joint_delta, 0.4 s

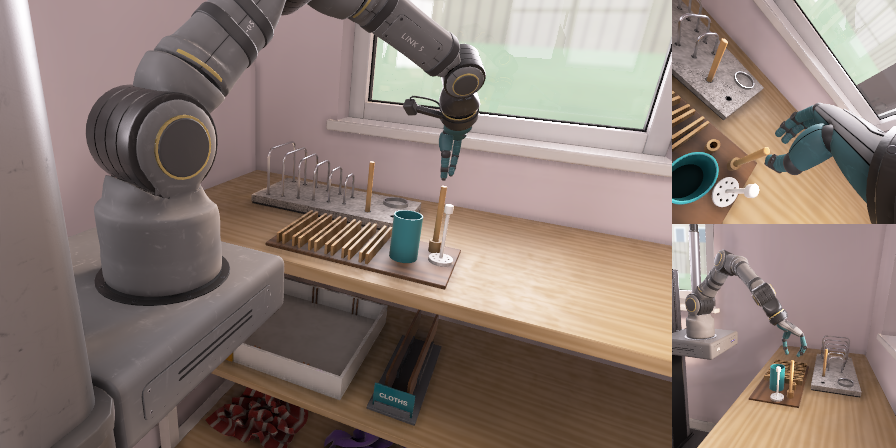R joints 14 37 -26 83 55 42 -66, 562 -236 178, 0 1 -100, 100 0 0, 28, tips 13 19 105, 20 60 105, 6 59 105. Torso joints 583. Base. Camera -306 -359 388, 87 34 -37, 39 -92 6

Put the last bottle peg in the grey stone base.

R518528532522535453448499t500501500i500500500m500500500 B500500500
